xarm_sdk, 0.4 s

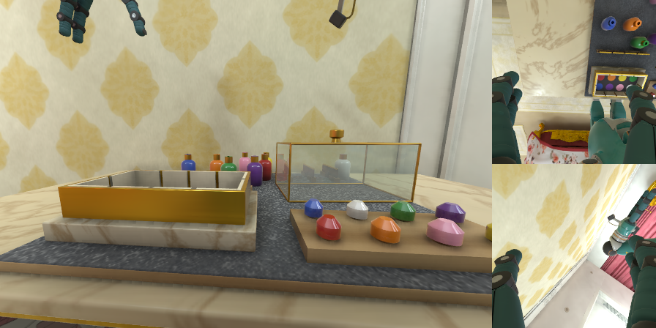R 563 -34 1232, 46 86 20, -78 50 -38, 126, tips 0 -75 146, 12 74 147, -12 74 147. L 517 320 1140, 0 0 -100, 0 -100 0, 126, tips 0 75 145, 12 -74 147, -12 -74 147. Base. Head 5 8. Camera 182 8 920, 99 9 -14, 9 -100 0
right.set_servo_cartesian([563.1, -34.0, 1232.3, -62.0, 64.8, -2.6])
right.set_gripper_position(850)
right.move_thumb(0.0, -74.9, 145.6)
right.move_index(11.5, 73.7, 146.7)
right.move_middle(-11.5, 73.7, 146.7)
left.set_servo_cartesian([516.8, 319.9, 1140.1, -180.0, 0.1, 0.1])
left.set_gripper_position(850)
left.move_thumb(0.0, 75.1, 145.4)
left.move_index(11.5, -74.1, 146.5)
left.move_middle(-11.5, -74.1, 146.5)
base.move(0.0, 0.0, 0.0)
head.move(5.0, 8.0)

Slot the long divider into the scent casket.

right.set_servo_cartesian([508.7, -2.1, 1216.5, -78.6, 47.9, 1.2])
right.move_index(11.5, 73.6, 146.8)
right.move_middle(-11.5, 73.6, 146.8)
left.set_servo_cartesian([517.2, 320.3, 1139.5, -180.0, 0.2, 0.1])
base.move(0.0, -0.1, 0.0)
head.move(4.9, 8.0)
